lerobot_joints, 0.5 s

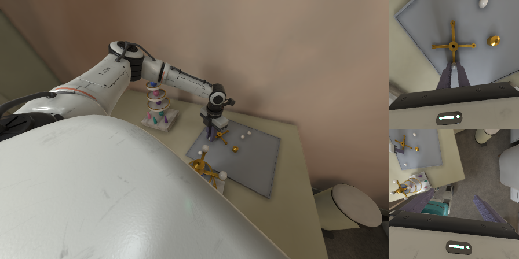R joints 157 38 -115 101 -37 102 -123, 326 -181 473, 0 0 -100, 0 -100 0, 128. L joints 90 49 -113 94 88 -66 37, 475 285 32, 0 0 -100, -15 -99 0, 17. Torso joints 356. Base. Head 45 49. Camera 126 55 562, 47 46 -75, 70 -71 0
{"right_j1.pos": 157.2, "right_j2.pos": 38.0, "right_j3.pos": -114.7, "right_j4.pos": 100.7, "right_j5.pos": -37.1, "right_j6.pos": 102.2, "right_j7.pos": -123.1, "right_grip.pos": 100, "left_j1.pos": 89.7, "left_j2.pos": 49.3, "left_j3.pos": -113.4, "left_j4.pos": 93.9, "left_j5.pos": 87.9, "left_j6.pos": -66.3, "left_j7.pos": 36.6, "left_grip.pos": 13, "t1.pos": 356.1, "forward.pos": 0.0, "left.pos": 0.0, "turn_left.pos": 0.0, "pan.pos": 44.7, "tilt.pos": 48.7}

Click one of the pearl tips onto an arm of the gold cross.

{"right_j1.pos": 157.2, "right_j2.pos": 38.0, "right_j3.pos": -114.7, "right_j4.pos": 100.7, "right_j5.pos": -37.1, "right_j6.pos": 102.2, "right_j7.pos": -123.1, "right_grip.pos": 100, "left_j1.pos": 89.9, "left_j2.pos": 49.6, "left_j3.pos": -113.1, "left_j4.pos": 94.1, "left_j5.pos": 87.9, "left_j6.pos": -66.8, "left_j7.pos": 36.6, "left_grip.pos": 0, "t1.pos": 356.4, "forward.pos": 0.0, "left.pos": 0.0, "turn_left.pos": 0.0, "pan.pos": 44.6, "tilt.pos": 48.7}
